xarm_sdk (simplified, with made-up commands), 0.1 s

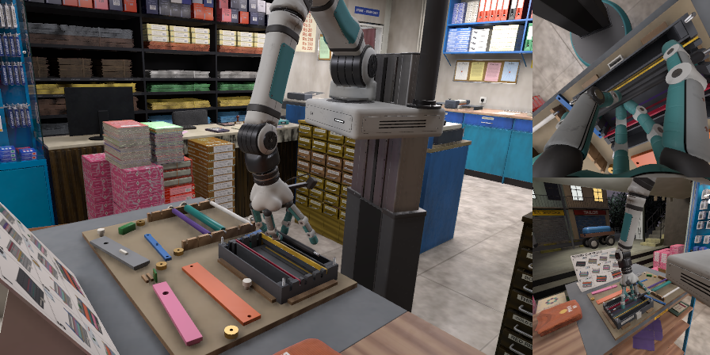R 374 254 93, -28 -10 -96, 90 32 -29, 8, tips 0 -13 146, 89 -29 145, 7 10 146, -7 10 147, -89 -29 145. Base. Camera 689 1080 485, -30 -91 -27, -95 31 2
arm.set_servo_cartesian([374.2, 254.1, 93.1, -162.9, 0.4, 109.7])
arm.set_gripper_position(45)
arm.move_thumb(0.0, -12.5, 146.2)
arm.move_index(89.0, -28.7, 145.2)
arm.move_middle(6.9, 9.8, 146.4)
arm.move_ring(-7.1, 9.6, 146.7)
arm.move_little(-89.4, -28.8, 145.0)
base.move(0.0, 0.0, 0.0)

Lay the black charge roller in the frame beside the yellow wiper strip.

arm.set_servo_cartesian([370.8, 267.8, 79.1, -162.1, 0.1, 109.6])
arm.set_gripper_position(0)
arm.move_thumb(0.0, 2.5, 137.1)
arm.move_index(88.6, -28.6, 145.3)
arm.move_middle(1.9, -1.2, 139.4)
arm.move_ring(-0.8, -2.1, 139.5)
arm.move_little(-89.1, -28.6, 145.2)
